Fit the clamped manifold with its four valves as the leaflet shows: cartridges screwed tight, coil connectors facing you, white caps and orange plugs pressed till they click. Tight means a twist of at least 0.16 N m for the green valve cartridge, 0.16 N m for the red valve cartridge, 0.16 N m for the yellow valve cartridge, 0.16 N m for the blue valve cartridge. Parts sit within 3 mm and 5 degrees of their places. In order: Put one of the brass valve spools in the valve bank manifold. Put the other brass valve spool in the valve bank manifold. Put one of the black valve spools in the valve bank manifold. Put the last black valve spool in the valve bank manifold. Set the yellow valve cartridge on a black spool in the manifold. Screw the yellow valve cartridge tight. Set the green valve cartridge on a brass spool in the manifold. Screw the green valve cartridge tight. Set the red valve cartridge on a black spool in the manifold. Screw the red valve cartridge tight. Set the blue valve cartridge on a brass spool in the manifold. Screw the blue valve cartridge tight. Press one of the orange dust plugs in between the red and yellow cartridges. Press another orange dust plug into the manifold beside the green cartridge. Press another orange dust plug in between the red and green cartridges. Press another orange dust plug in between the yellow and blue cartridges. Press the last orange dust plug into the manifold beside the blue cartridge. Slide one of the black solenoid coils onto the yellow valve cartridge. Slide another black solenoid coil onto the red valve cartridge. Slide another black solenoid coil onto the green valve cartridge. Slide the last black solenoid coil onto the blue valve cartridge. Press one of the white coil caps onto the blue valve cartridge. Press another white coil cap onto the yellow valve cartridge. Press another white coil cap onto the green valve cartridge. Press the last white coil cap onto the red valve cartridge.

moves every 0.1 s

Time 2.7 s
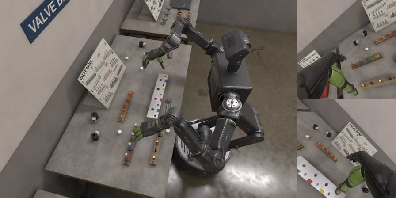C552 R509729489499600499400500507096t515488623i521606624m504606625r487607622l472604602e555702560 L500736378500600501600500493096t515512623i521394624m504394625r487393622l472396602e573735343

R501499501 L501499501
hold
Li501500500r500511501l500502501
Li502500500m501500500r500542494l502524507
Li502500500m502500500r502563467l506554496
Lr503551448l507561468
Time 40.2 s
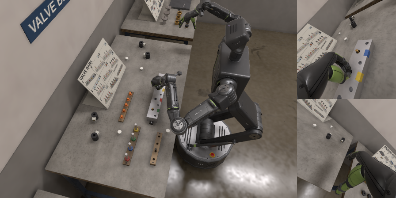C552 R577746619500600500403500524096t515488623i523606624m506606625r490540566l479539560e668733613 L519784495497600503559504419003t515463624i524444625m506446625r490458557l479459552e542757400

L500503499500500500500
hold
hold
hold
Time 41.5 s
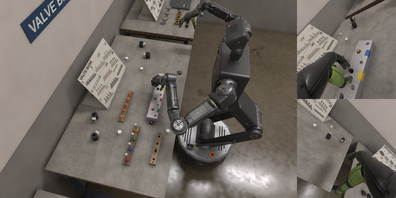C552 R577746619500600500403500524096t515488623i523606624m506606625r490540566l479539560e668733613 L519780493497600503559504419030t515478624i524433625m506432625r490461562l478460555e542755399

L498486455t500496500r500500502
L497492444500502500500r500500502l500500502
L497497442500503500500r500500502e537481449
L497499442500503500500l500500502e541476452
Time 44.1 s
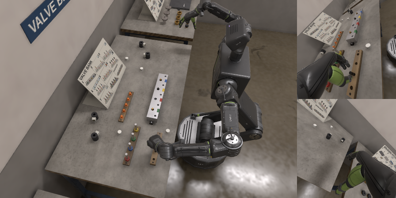C552 R578745619499600500403500524096t515488623i523606624m506606625r490540566l479539560e668733613 L512780381498600504544504410025t515473624i524434625m506433625r490460566l479461559e593722357

hold
hold
hold
L498508499t500495500i500504500m501505500
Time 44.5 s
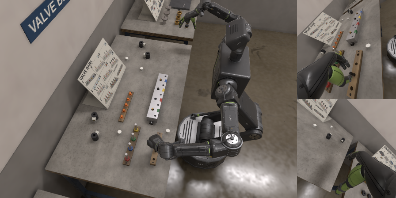C552 R578745619499600500403500524096t515488623i523606624m506606625r490540566l479539560e668733613 L512780381498600504544504410025t515473624i524434625m506433625r490460566l479461559e593722357

L496515498500500501500
L497517498t500495500i500505500m500505500
L498513499t500496500i500505500m500505500
L499508500t500496500i500505500m500505500
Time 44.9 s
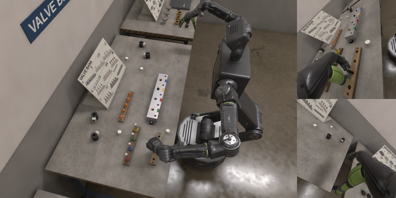C552 R577745619500600500403500524096t515488623i523606624m506606625r490540566l479539560e668733613 L511787380498600504544505410013t515468624i524439625m506439625r490460566l479461559e591723357

Lt500496500i500505500m500505500
Lt500496500i500505500m500505500
Lt500495500i500505500m500505500
Lt500499500i500503500m500501500
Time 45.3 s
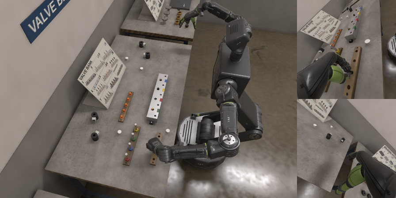C552 R578745619499600500403500524096t515488623i523606624m506606625r490540566l479539560e668733613 L510787380497600504544505410005t515465625i524445626m507444626r490460566l479461559e591724357

Lt500494498i499502499m500502498r500500499
Lt501490496i498503498m499504497r500500497l500500498
Lt501489496i498504498m499505497l501500497
Lt501489497i499506498m499506498r500500497
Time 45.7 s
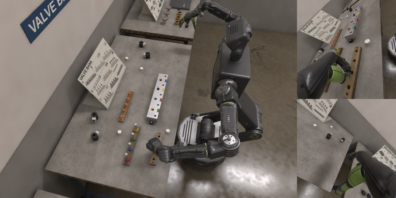C552 R577745619499600500403500524096t515488623i523606624m506606625r490540566l479539560e668733613 L510787380498600504544505410003t515463624i524444626m506445625r490460564l479461558e591723357

Lt501491497r500500497l501499497
L500497500r500500497
L500488500t500491497m500503498r500500497l500500498
L500478504r500500497l500500498
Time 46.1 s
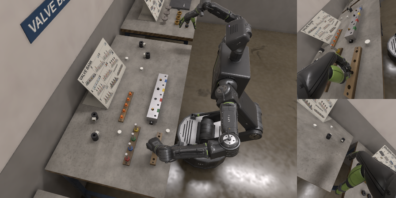C552 R577745619500600500403500524096t515488623i523606624m506606625r490540566l479539560e668733613 L510786380498600504544505410002t515463624i525445626m505447625r490460560l479460555e591723357

L500474522501499500500
L500476542501498500500r500499498l500499498
L500482554501498500500
L500488559501497501500
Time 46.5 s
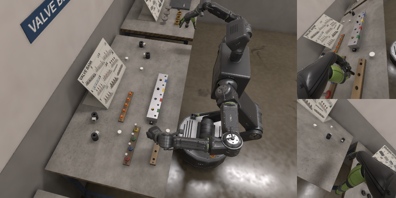C552 R578745619499600500403499524096t515488623i523606624m506606625r490540566l479539560e668733613 L511776396497600505546506411002t515462624i525445626m506446625r491460558l479460552e592722357

L500490561502496501500i498507497r499499499l500499499
L501490561503496501500
L501490560503496501500
L500491560502496501500i498506498m501503499r500499499
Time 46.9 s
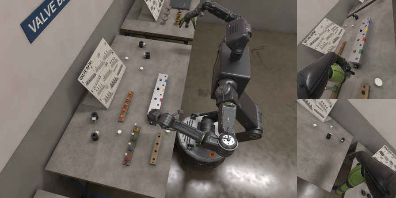C552 R578746619500600500403500524096t515488623i523606624m506606625r490540566l479539560e668733613 L511772422496600508551509414002t515463624i524445625m506446625r490459557l478459552e587726358

L499491561502496501500
L500492560503496502500e465522514
L500494560503496502500
L500497560502496501500
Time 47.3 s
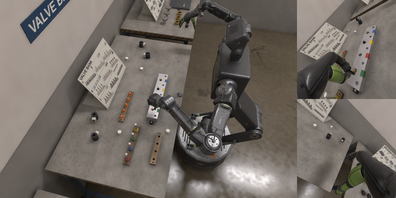C552 R577746619500600500403500524096t515488623i523606624m506606625r490540566l479539560e668733613 L511769449493599510555512417002t515462624i524445626m507446625r490458556l478458551e571737364

L500502557502496500500
L500504550502497501500
L501508535501498501500
L501510519
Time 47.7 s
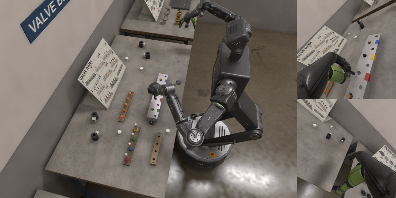C552 R577746619500600500403500524096t515488623i523606624m506606625r490540566l479539560e668733613 L512771471492599511558514420002t515462624i524445626m507446625r490458556l478458551e556745377

L500507506
hold
hold
hold
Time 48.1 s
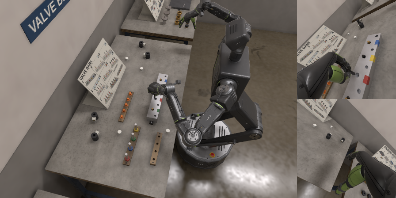C552 R577746619500600500403500524096t515488623i523606624m506606625r490540566l479539560e668733613 L512773472492599512558514420002t515462624i524445626m507446625r490458556l478458551e555747378

hold
hold
hold
L501499498
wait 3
L501501499501500501500
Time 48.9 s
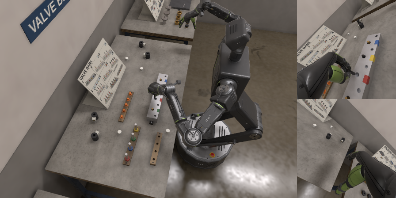C552 R577746619500600500403500524096t515488623i523606624m506606625r490540566l479539560e668733613 L512773472492599512558514420002t515462624i524445626m507446625r490458556l478458551e555747378

L502503498502500502500t502491497i498508497r500499499
L503504498503500503500
L504504498503500503500
L504503498503500503500
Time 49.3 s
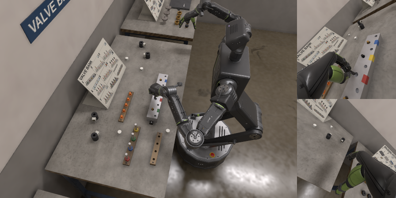C552 R577746619500600500403500524096t515488623i523606624m506606625r490540566l479539560e668733613 L513774472488598515557519420002t515463624i524445626m507446625r490457556l478458551e558747375

L504503498503500502500
L504504498503500502500
L503505498502500502500
L501505499
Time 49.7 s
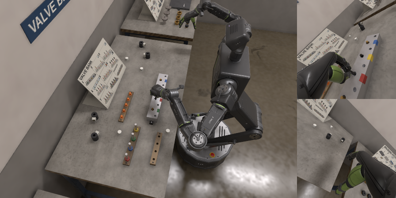C552 R577746619500600500403500524096t515488623i523606624m506606625r490540566l479539560e668733613 L514776471485597519557524421002t515463624i524445626m507446625r490457556l478458551e562747372

L500505500
L500505500
L500505499
L500504499
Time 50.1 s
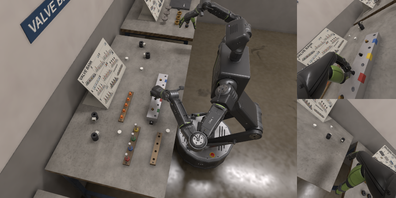C552 R577746619500600500403500524096t515488623i523606624m506606625r490540566l479539560e668733613 L514779471485597519557524421002t515463624i524445626m507446625r490457556l478458551e562748372

L500503499
L500502499
L500502499
L501501499
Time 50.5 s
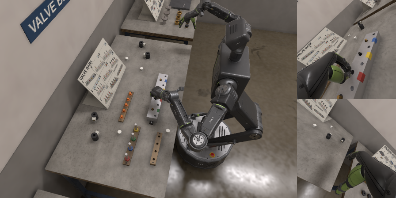C552 R577746619500600500403500524096t515488623i523606624m506606625r490540566l479539560e668733613 L514780471485597519557524421002t515463624i524445626m507446625r490457556l478458551e562748372

L501501499
L499502500498500498500
L498502502495500496500
L498502504493500495500
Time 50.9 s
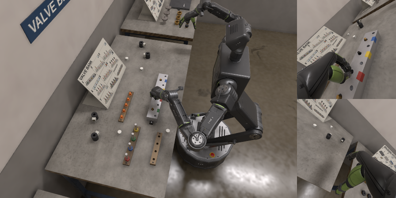C552 R577746619500600500403500524096t515488623i523606624m506606625r490540566l479539560e668733613 L514781472488598516557520421002t516463624i524445626m507446625r490457556l478458551e560749374

L497502504493500495500
L497503503493500495500
L498503502494500495500
L498504502496500497500
